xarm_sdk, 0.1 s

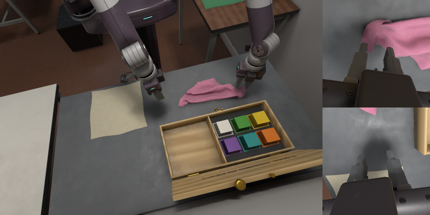R 464 46 929, 0 20 -98, 100 2 0, 35. L 465 424 840, -1 1 -100, -43 -90 -1, 30. Base. Camera 826 37 1475, -47 0 -88, 20 97 -10
right.set_servo_cartesian([464.3, 45.7, 928.6, 179.8, -11.5, 91.0])
right.set_gripper_position(316)
left.set_servo_cartesian([465.4, 423.5, 840.3, -179.6, 0.5, -25.7])
left.set_gripper_position(273)
base.move(0.0, 0.0, 0.0)

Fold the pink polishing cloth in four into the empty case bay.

right.set_servo_cartesian([464.4, 56.3, 920.9, 179.4, -10.1, 96.5])
left.set_servo_cartesian([456.0, 412.5, 862.2, -180.1, 0.8, -33.2])
base.move(0.1, 0.1, 0.0)
